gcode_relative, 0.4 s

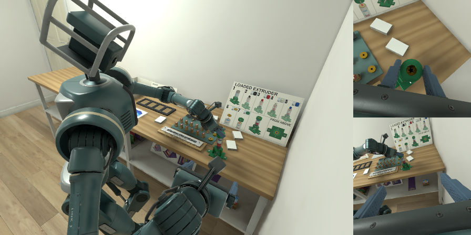R 370 -353 1129, 54 73 -41, 78 -62 -7, 110. L 570 70 951, 68 3 -73, 4 -100 -1, 44. Base. Camera 219 -679 1510, 14 84 -52, 99 -13 4

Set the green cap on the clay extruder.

T2 G91 G1 X3.1 Y0.1 Z-3.2 A-0.3 B5.6 C-0.2 S40.5
